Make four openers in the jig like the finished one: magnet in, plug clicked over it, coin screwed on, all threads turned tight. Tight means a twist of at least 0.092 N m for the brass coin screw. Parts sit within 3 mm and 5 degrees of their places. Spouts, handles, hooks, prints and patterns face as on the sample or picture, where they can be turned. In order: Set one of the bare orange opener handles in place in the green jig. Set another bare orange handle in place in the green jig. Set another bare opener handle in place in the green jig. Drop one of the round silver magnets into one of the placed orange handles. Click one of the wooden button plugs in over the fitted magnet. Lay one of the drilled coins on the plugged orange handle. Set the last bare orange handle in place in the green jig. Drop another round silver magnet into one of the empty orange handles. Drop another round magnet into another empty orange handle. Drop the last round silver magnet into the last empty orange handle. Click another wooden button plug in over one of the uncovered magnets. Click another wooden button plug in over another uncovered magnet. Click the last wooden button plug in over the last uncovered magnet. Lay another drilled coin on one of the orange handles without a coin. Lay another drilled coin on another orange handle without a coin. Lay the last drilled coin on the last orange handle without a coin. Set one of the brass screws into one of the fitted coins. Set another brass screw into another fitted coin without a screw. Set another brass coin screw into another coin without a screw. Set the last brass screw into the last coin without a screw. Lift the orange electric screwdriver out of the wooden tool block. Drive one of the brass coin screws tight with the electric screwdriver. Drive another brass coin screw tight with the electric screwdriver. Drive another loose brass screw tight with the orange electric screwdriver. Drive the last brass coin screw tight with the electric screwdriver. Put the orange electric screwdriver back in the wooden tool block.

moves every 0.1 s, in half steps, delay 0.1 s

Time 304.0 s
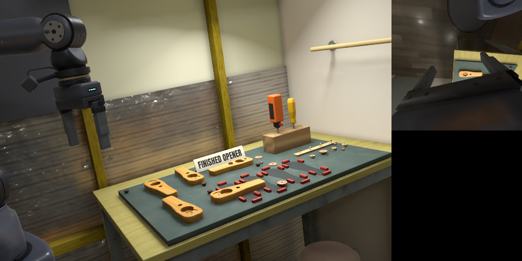C511 R439532434500600499424501566110e357460445

hold
B499498501
B497494505
B494487511
B490481517
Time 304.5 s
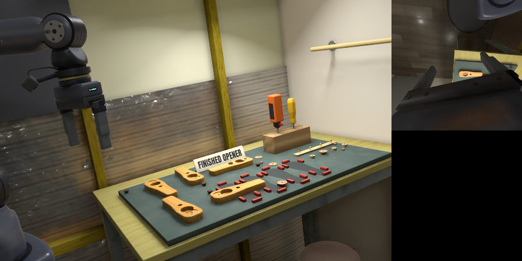C511 R440532433500600499424501565110e358460444

B487475521
B485469526
B482463531
B480458536
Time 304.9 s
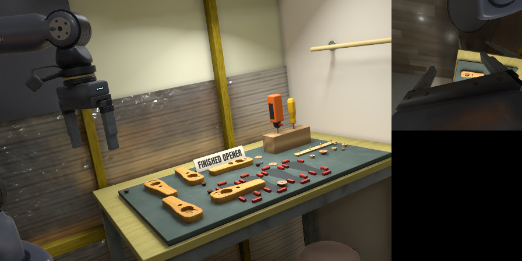C511 R445532427500600499419501559110e362460433

B478454539
B476448544
B474445547
B473442548
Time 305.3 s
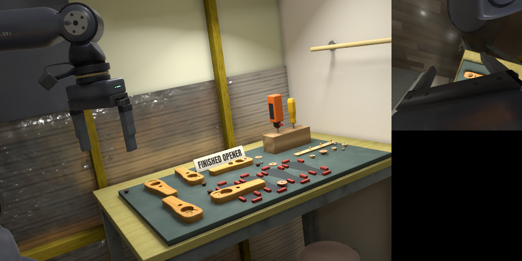C511 R455532416500600499413501548110e371460413

B472440550
B471437553
B471437554
B470436554
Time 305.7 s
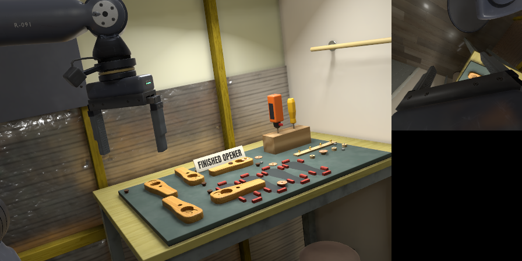C511 R470532405500600499406501534110e387460390

B470435555
B471436553
B471437553
B472440551
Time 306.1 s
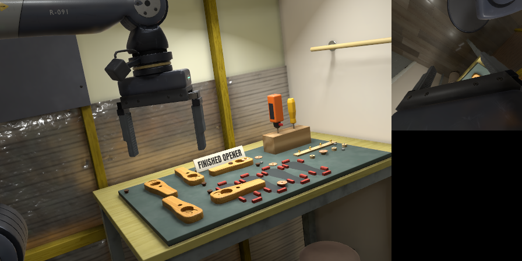C511 R487532397500600499402501518110e408460368

B473443548
B474445546
B476448544
B478454539
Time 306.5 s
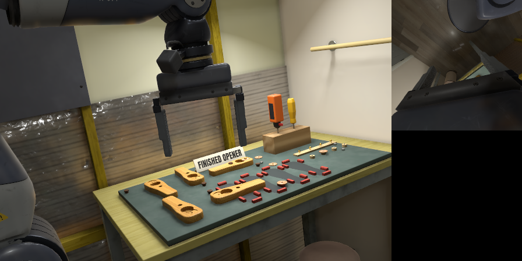C511 R503532391500600499400500503110e429460350

B480459535
B483464530
B485469526
B487475522
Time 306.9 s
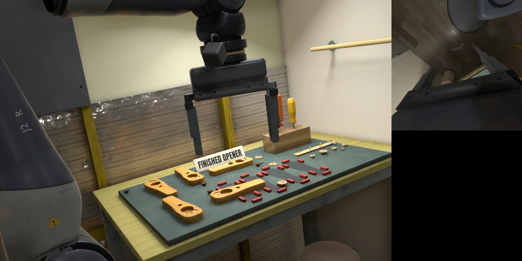C511 R515532389500600499400500493110e447460340

B490481517
B494488511
B497493505
B500496502
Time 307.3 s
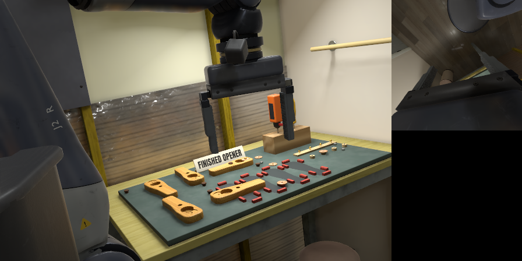C511 R520532388500600499401500488110e455460336

B504494503
B508488506
B512480508
B515473511
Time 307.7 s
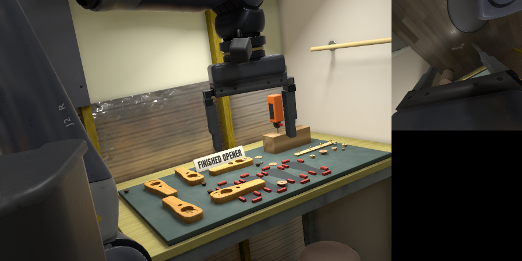C511 R522532392501600500401501487110e458460338

B519468514
B522464517
B525458519
B528454520
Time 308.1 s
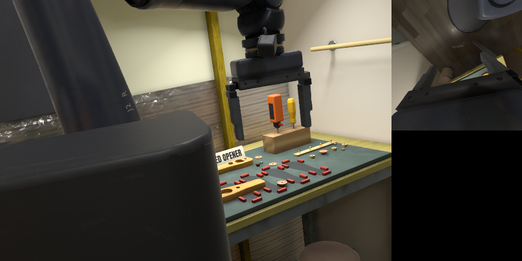C511 R533532405501600499402501483110e470460347

B531449523
B533446524
B534444525
B536441526
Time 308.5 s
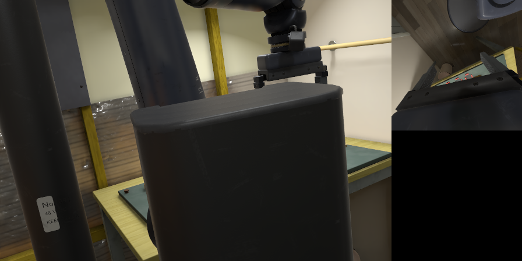C511 R548532426501600500403501476110e489460364

B536440527
B537440527
B537441527
B537440527
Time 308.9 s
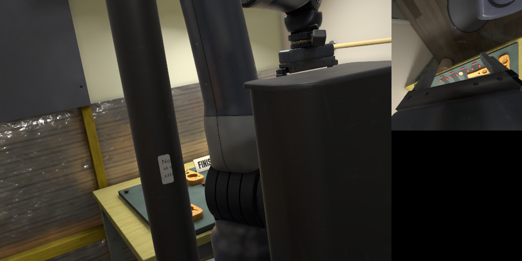C511 R563532453501600500405500468110e509460385

B535443525
B533445524
B532447524
B530450523
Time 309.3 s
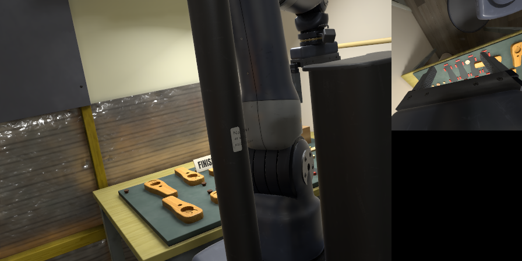C511 R576532479501600500408500461110e528460408

B528455520
B524460518
B521465516
B518470514
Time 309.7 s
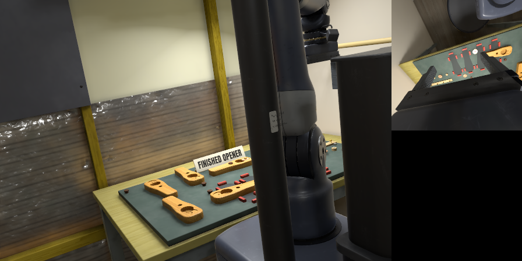C511 R584532500501600500411500455110e541460426

B514477510
B510482508
B506488505
hold
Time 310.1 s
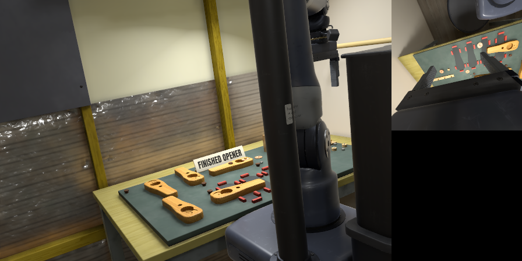C511 R588532510501600499412500452110e548460437

hold
hold
hold
hold
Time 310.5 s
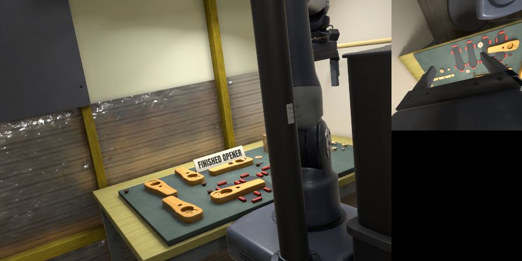C511 R588532510501600500412501452110e548460438

R493506502500498500478
R481514503500494500500
R455530504500488500500
R434546507500482500500
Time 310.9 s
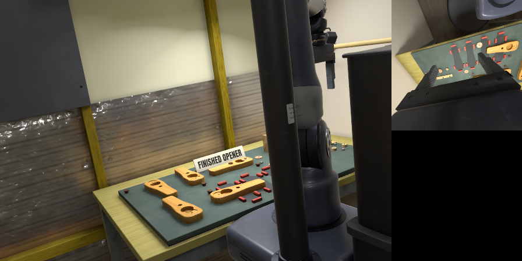C511 R585535511501600500414501449095e548460437

R421556510500478500500
R414562510499476502500
R414562510501476502500
R417560509501476502500
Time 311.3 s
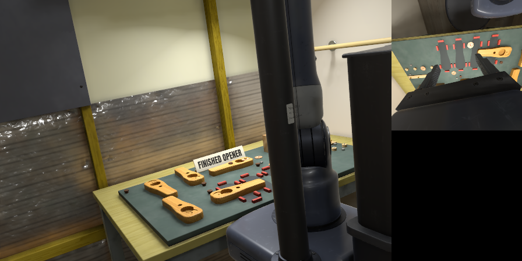C511 R567547513501600499423500436088e550460436

R419558509499478502500
R425554509499480502500
R447538506501486502500
R472520503501492502500
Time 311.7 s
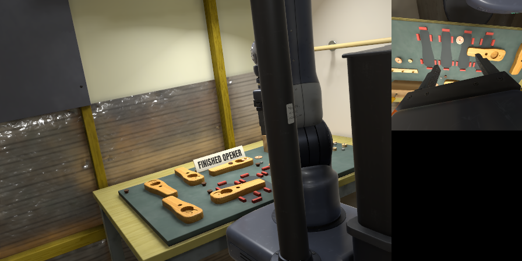C511 R551560515501600500435500424088e552460442

R489508501
hold
hold
hold
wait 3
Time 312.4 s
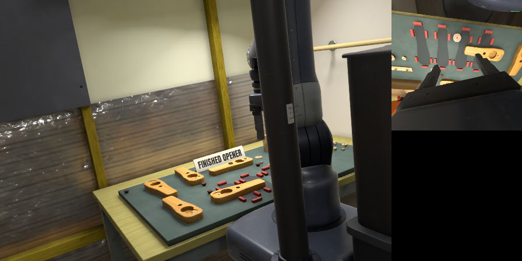C511 R549561516500600500436500423088e553460444

R496498499500496500500
R487500494500488500484
R468500487500474500500
R449500480500460500500
R439504473500450500500
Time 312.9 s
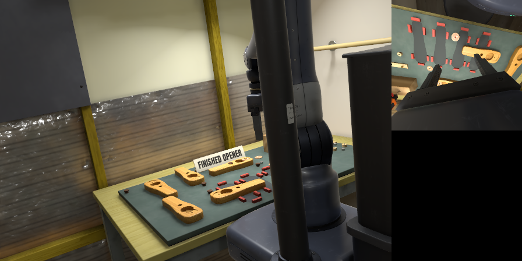C511 R545561514500600500445500417078e553460443

R431510471500444500500
R429526470500444500500
R429544470500444500500
R429556470499442502500
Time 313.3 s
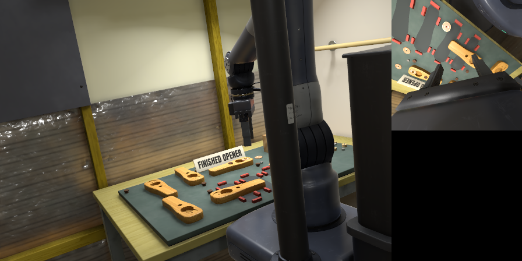C511 R530564509501600500482500402072e554460442

R430564469499442502500
R435566472499448502500
R442564476499454502500
R459560483500468500500
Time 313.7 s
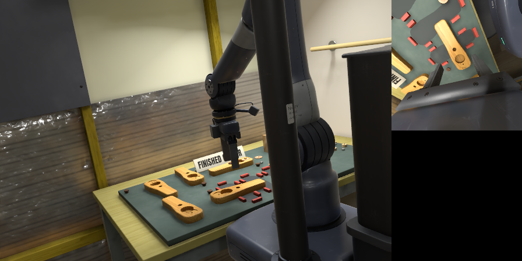C511 R515577503501600500525500403072e548460452

R478552490500482500500
R493534496
R498518499
R502506501501500502500
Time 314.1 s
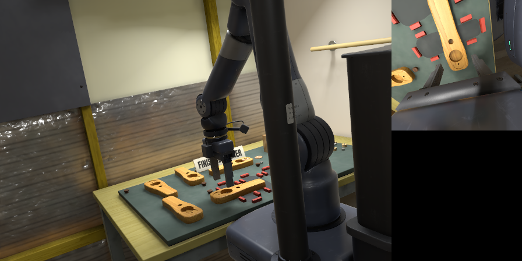C511 R509588500501600500541500409072e539462461

R502502501
hold
hold
hold
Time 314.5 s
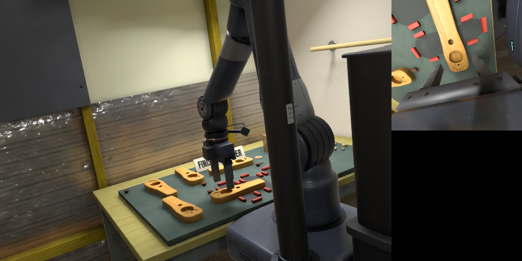C511 R509589500500600501541501409072e539462462

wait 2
R500504500
R500510500
R502522501
R502532501498500499500
R502528501
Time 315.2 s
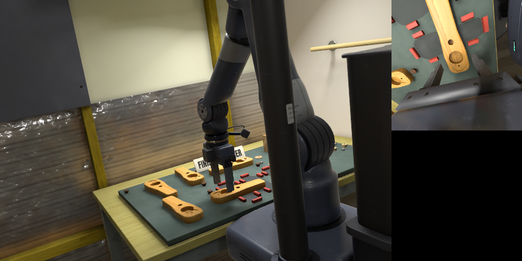C511 R509592500500600501541500409072e537463464

R502518501
R502512501
R500508500
R500504500
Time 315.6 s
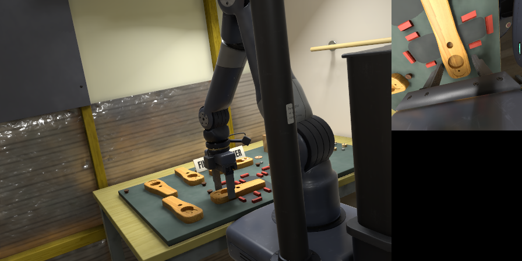C511 R509597500500600500541500409072e534464468

R502502501
hold
hold
hold
R500500500500500500460
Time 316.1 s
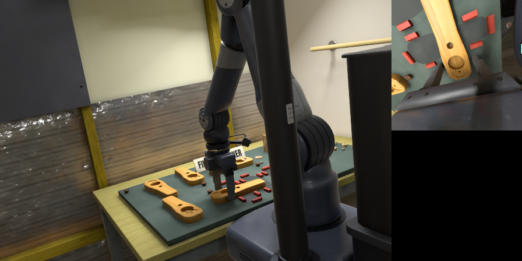C511 R509597500500600500541500409072e533465469

R500500500500500500460
R502500501500500500460
R502498499500500500460
R502498499500500500490
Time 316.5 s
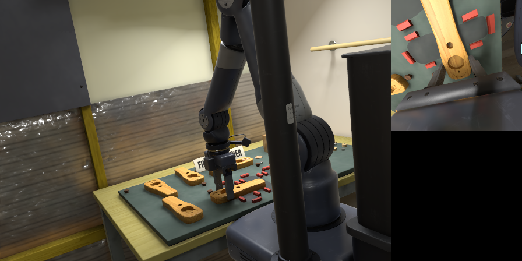C511 R509597501500600500541500409058e533465469

R500500500500500500490
R500500500500500500490
hold
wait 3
R502490501
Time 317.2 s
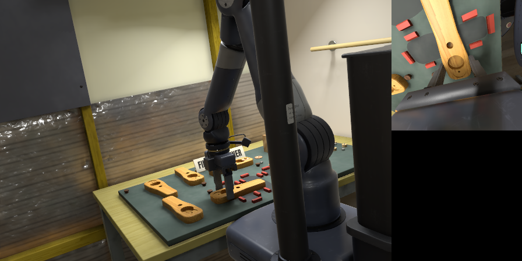C511 R509597500500600500541500409057e533465469

R503476503500502500500
R512450509500510500500
R524430519500522500500
R542432534500538500500
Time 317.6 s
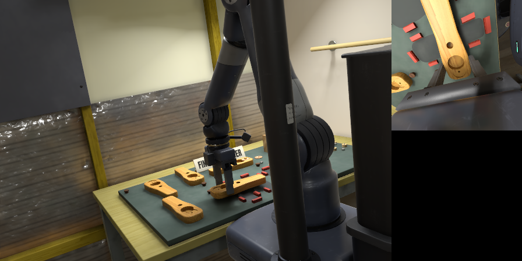C511 R510592501500600500538500407057e538463465

R555446548501552498500
R561470556501558498500
R563488557501562498500
R564500555501562498500
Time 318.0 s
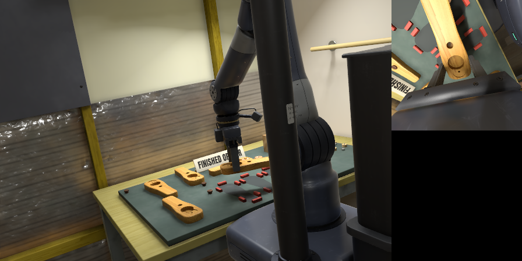C511 R521580511500600500502500400057e546461458

R563500557502560499500
R563502557501560498500
R564502555500562500500
R566500555500562500500
